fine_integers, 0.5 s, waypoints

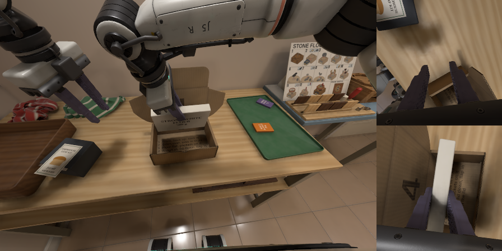R 468 6 190, 34 -28 -90, -94 -9 -32, 28. L 451 248 216, 15 -7 -99, 95 -25 16, 40. Base. Head -3 46. Camera 151 -4 459, 69 -4 -72, -5 -100 0
46846,588,19019,-21910,20956,-6955,2771,45149,24804,21586,23704,18225,1083,3960,0,0,0,-509,8039

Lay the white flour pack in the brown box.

46501,548,10217,-19507,19525,-8987,2393,45100,24823,21630,23702,18225,1089,3960,-11,0,0,-514,8038
